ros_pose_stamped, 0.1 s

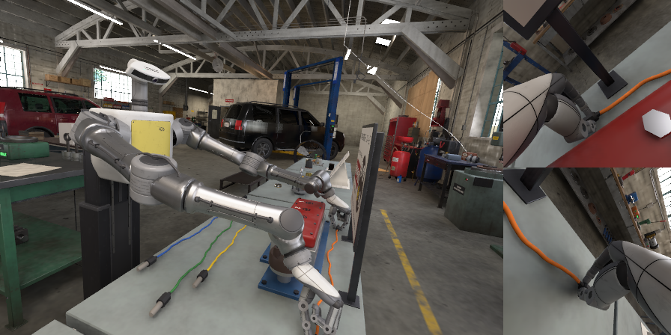R 866 -321 20, -2 -37 -93, 100 -4 0, 1, tips 17 38 133, 17 63 134, 7 47 74, -11 44 66. L 886 338 19, 0 7 -100, -100 2 0, 1, tips 17 -38 133, 18 -63 134, 7 -47 72, -11 -44 64. Base. Camera 871 -805 461, -34 92 -18, 93 36 8
right_pose: {position: {x: 0.8656, y: -0.3207, z: 0.0205}, orientation: {x: 0.708, y: 0.680, z: -0.137, w: 0.129}}
right_gripper: {position: 0.0009}
right_thumb: {thumb_x: 0.0166, thumb_y: 0.0382, thumb_z: 0.1329}
right_index: {index_x: 0.0171, index_y: 0.0634, index_z: 0.1342}
right_middle: {middle_x: 0.0070, middle_y: 0.0474, middle_z: 0.0740}
right_ring: {ring_x: -0.0107, ring_y: 0.0437, ring_z: 0.0655}
left_pose: {position: {x: 0.8859, y: 0.3381, z: 0.0195}, orientation: {x: -0.699, y: 0.714, z: 0.026, w: 0.025}}
left_gripper: {position: 0.0010}
left_thumb: {thumb_x: 0.0166, thumb_y: -0.0379, thumb_z: 0.1330}
left_index: {index_x: 0.0177, index_y: -0.0631, index_z: 0.1343}
left_middle: {middle_x: 0.0069, middle_y: -0.0470, middle_z: 0.0725}
left_ring: {ring_x: -0.0112, ring_y: -0.0443, ring_z: 0.0638}
base: {forward: 0.0000, left: 0.0000, turn_left: 0.000}

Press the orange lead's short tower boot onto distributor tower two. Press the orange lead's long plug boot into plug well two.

right_pose: {position: {x: 0.8657, y: -0.3208, z: 0.0213}, orientation: {x: 0.708, y: 0.680, z: -0.137, w: 0.129}}
right_gripper: {position: 0.0000}
right_thumb: {thumb_x: 0.0193, thumb_y: 0.0656, thumb_z: 0.1210}
right_index: {index_x: 0.0225, index_y: 0.0359, index_z: 0.1209}
right_middle: {middle_x: 0.0070, middle_y: 0.0474, middle_z: 0.0710}
right_ring: {ring_x: -0.0107, ring_y: 0.0447, ring_z: 0.0625}
left_pose: {position: {x: 0.8859, y: 0.3383, z: 0.0203}, orientation: {x: -0.699, y: 0.714, z: 0.026, w: 0.025}}
left_gripper: {position: 0.0000}
left_thumb: {thumb_x: 0.0195, thumb_y: -0.0662, thumb_z: 0.1205}
left_index: {index_x: 0.0227, index_y: -0.0359, index_z: 0.1210}
left_middle: {middle_x: 0.0069, middle_y: -0.0470, middle_z: 0.0695}
left_ring: {ring_x: -0.0111, ring_y: -0.0449, ring_z: 0.0618}
